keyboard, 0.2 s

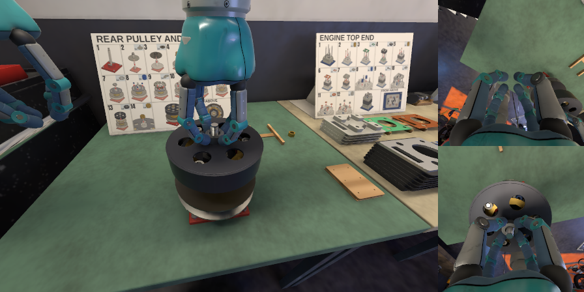R -4 116 179, -1 100 1, 62 2 -78, 20, tips 0 -18 123, 15 0 122, 0 16 122, -18 0 122. L -226 81 175, 1 100 0, -3 0 100, 18, tips 0 15 123, 15 0 123, 0 -16 124, -15 0 123. Base. Head -9 38. Camera 269, 0 62 79, 100 0 0

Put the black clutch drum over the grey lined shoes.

R> x9 thumb 1 -25 15 index 26 5 17 middle 4 26 16 ring -33 4 26 L> x1
